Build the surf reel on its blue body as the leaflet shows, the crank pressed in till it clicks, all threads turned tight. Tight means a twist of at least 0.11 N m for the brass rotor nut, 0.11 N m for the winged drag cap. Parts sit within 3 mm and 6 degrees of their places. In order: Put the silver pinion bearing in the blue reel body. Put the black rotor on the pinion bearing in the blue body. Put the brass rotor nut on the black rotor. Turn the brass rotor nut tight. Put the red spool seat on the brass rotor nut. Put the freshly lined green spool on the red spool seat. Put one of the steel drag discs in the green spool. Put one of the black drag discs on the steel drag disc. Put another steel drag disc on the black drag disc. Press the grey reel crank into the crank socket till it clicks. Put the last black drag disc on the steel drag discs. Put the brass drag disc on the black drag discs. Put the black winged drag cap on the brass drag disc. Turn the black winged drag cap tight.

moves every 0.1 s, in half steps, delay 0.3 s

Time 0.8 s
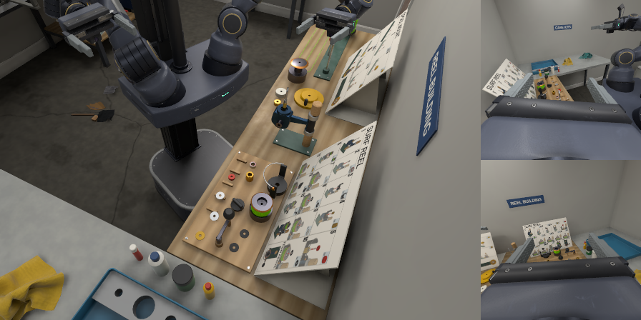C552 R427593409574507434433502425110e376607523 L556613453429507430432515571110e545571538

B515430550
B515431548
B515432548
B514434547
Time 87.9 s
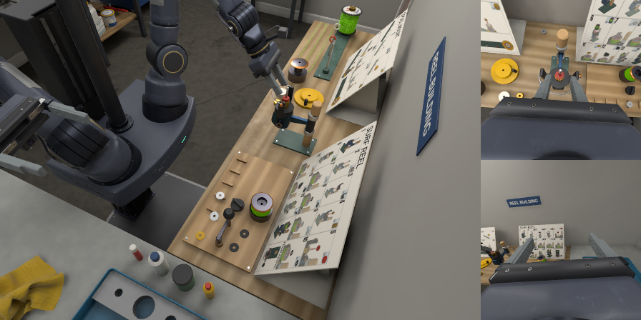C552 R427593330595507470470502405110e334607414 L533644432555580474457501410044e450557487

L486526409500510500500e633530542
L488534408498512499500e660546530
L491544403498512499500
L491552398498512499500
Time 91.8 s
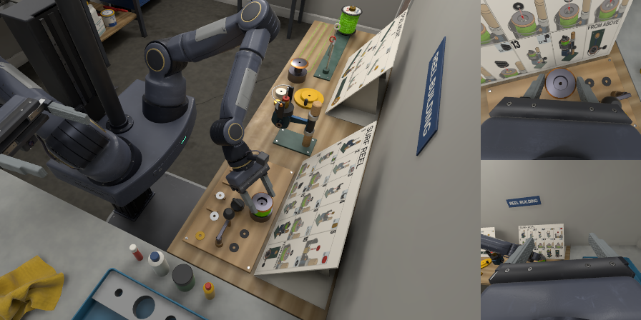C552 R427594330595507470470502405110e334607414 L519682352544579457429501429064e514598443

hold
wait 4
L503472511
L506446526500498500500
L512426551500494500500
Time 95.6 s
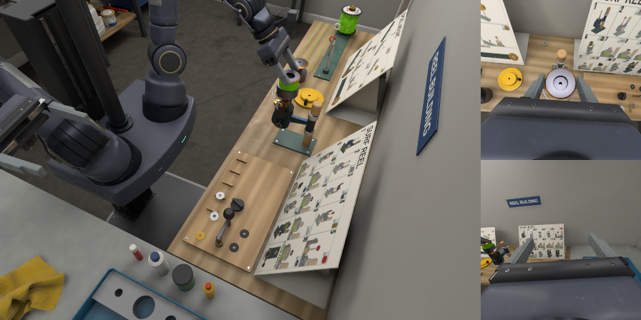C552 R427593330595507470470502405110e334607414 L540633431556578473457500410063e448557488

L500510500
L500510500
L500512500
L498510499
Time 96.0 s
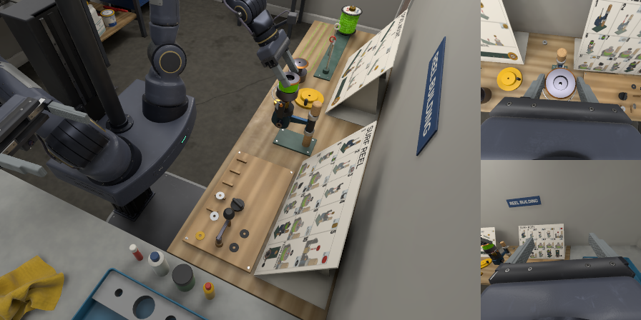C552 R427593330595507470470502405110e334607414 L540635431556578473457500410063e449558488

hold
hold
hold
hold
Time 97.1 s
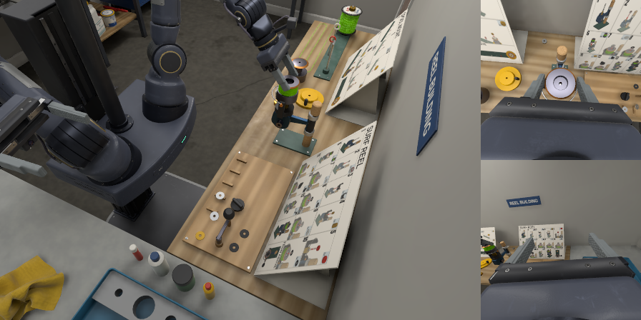C552 R427593330595507470470502405110e334607414 L540638431556578473457500410063e451558489

L500540500
L499536497
L499520497
hold
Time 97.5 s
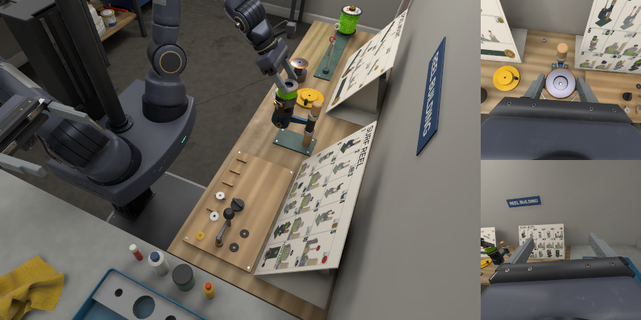C552 R427593330595507470470502405110e334607414 L540641431556578473457500410064e454559490

hold
L500500500500500500513
hold
hold
hold
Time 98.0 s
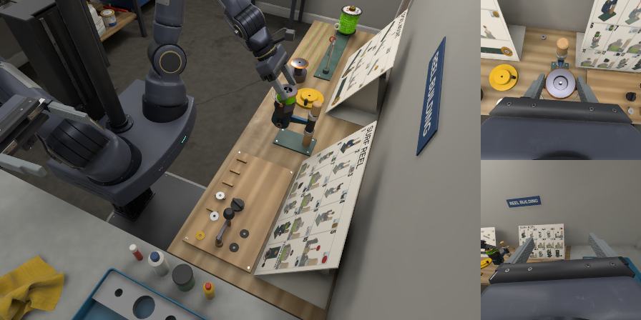C552 R427593330595507470470502405110e334607414 L540646431556578473457500410063e458560491

hold
hold
hold
hold
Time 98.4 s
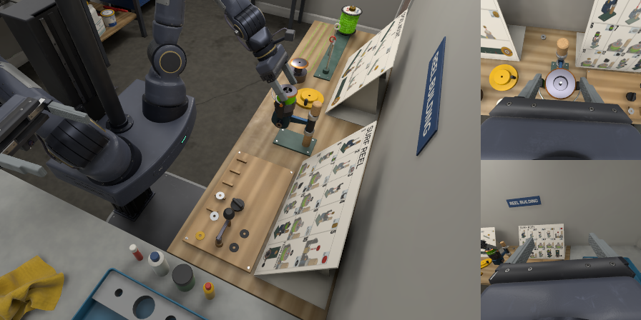C552 R427593330595507470470502405110e334607414 L540646431556578473457500410076e458560491

L483478506
L463456509502502501462
L442448488501504498500
L430460457500508500500
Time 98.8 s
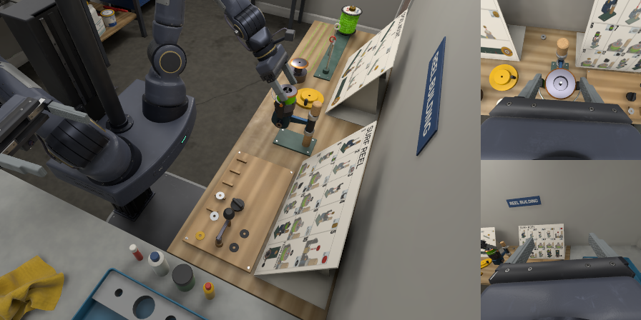C552 R427593330595507470470502405110e334607414 L540646431556578473457500410076e458560491

L428490433501512503500e474502506
L434516418501516503500e523504516
L446542418501516503500
L455554426501514503500
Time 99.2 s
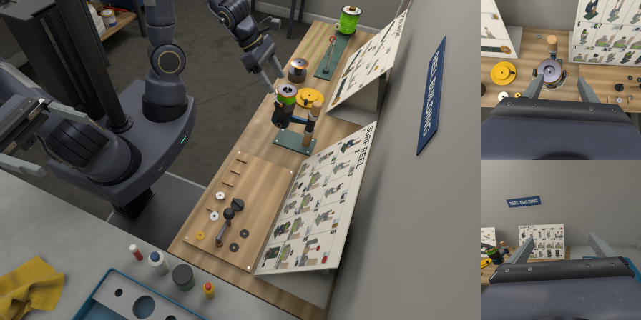C552 R427593330595507470470502405110e334607414 L530638428556578472454501411068e441557486

L458562428499514502500e650534524
L456564424498514499500e663546497
L453568420498514499500e659552460
L453568420500514500500e647556432
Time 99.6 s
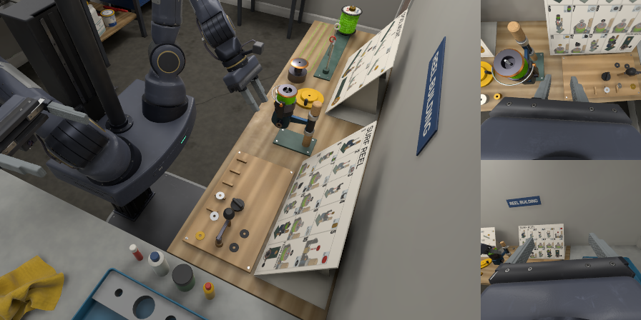C552 R427594330595507470470502405110e334607414 L516646410551580467444501417038e454559490

L455568421500514500500
L451570421499516502500
L451572421499516502500
L452568422500514500500
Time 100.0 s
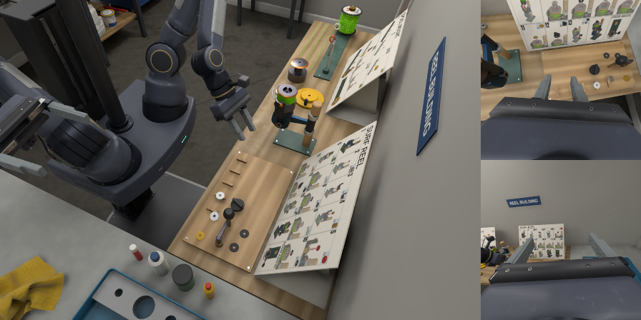C552 R427593330595507470470502405110e334607414 L507660394547579461436501423038e487569483

L452570422500514500500
L452566426500514500500e538570393
L460558438499514502500
L470544453499510502500
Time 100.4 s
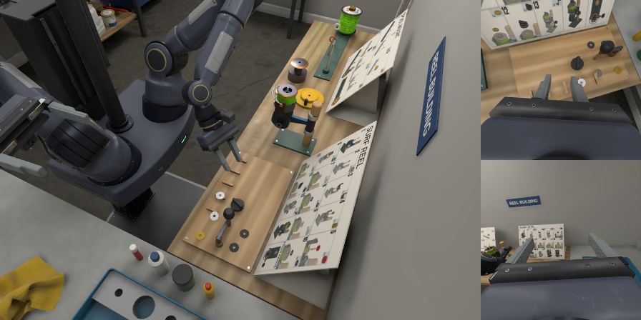C552 R427594330595507470470502405110e334607414 L496675377542580457428500431038e505582459

L483522474500506500500
L492508491
L498500499
hold
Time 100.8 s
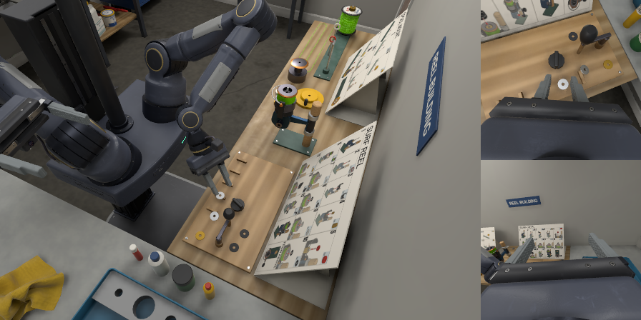C552 R427594330595507470470502405110e334607414 L489687365538580453422500437038e511595441

hold
L499508502
L499522502
L499530502
L499528502
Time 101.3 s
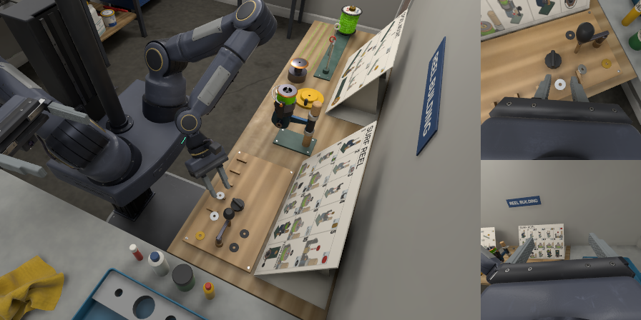C552 R427594330595507470470502405110e334607414 L488687364538580453422500438038e511596438

L499518502
hold
hold
L499500502500500500484
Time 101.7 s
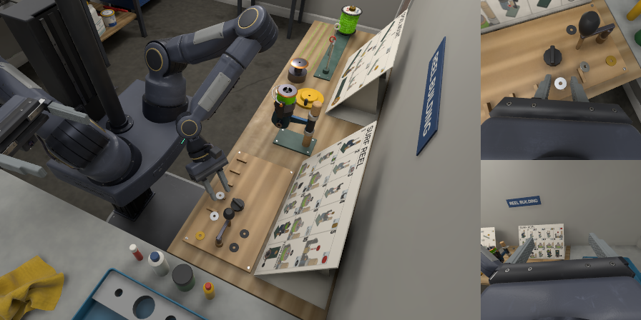C552 R427594330595507470470502405110e334607414 L488692365538580453422500438038e512600436

hold
hold
hold
hold
hold
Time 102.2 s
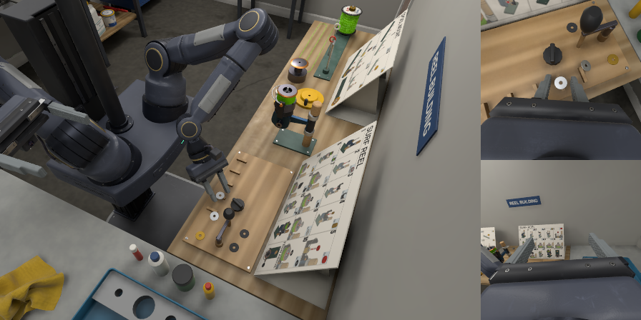C552 R427594330595507470470502405110e334607414 L488693365538580453422500438038e513601435

L507474508500498500495
L516448521500496500500
L532434541500492500500
L547432559500488500500
L554430570500486500500e475436612
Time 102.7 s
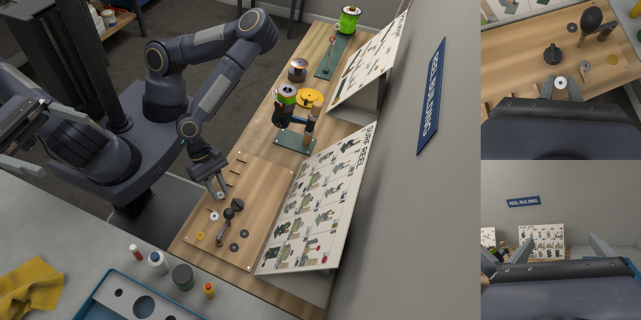C552 R427594330595507470470502405110e334607414 L489692365538580453422500437026e512599437

L555430573500486500500e462438614
L556432571500486500500
L556432571500486500500
L554432570500486500500
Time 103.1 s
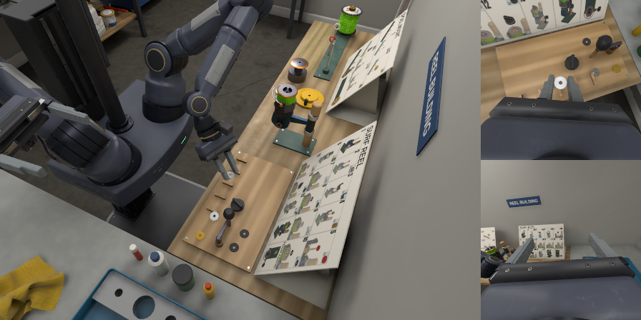C552 R427594330595507471470502405110e334607414 L497678376541580456427500432026e508586455

L554430570500486500500
L556430571500484500500
L556430571500486500500
L556432571501486498500
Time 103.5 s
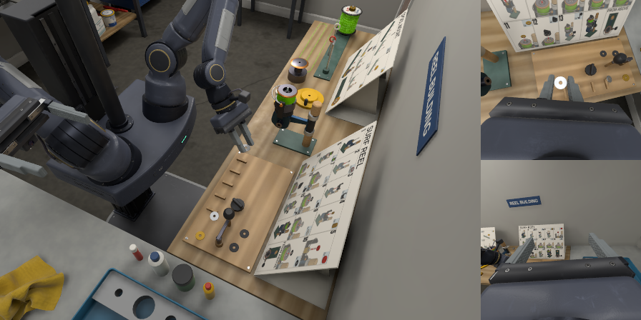C552 R427594330595507471470502405110e334607414 L509664391545580460434500425026e494573478

L558432572501486498500
L557442574502486501500
L559452578502486501500
L563470580500486500500
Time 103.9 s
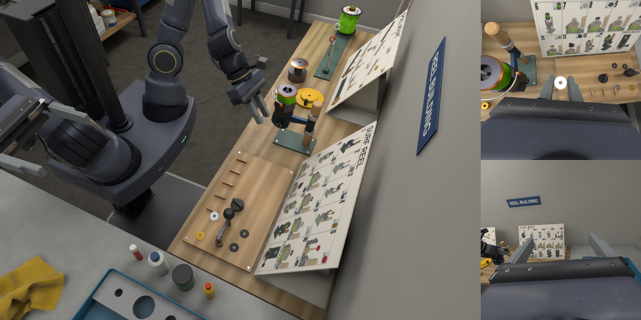C552 R427593330595507471470502405110e334607414 L521649406549580465443500418026e470563491

L559488578500486500500
L546506561500490500500
L529516538500492500500
L513514517
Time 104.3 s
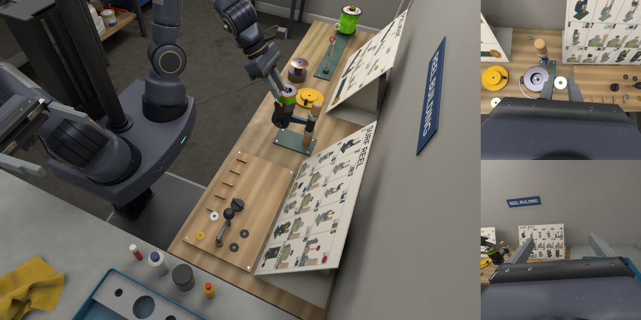C552 R427593330595507470470502405110e334607414 L533639422553580471451500413026e453558489

hold
hold
hold
hold
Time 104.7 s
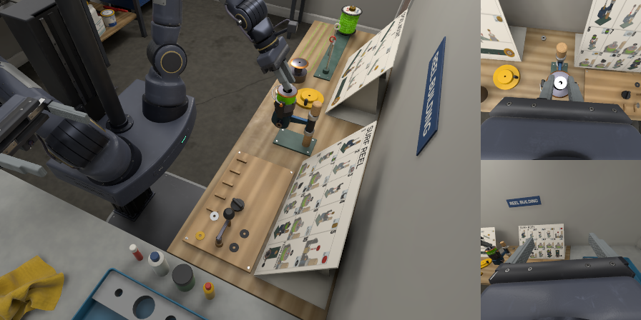C552 R427593330595507470470502405110e334607414 L540641431554580474457500410026e454559490

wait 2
L500502500
L500506500
L500510500
L498510499
L499510497
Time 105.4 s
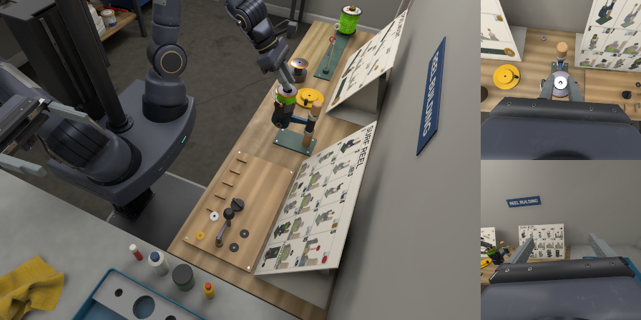C552 R427593330595507470470502405110e334607414 L540641431554580474457500410026e454559490

hold
L500502500
hold
hold
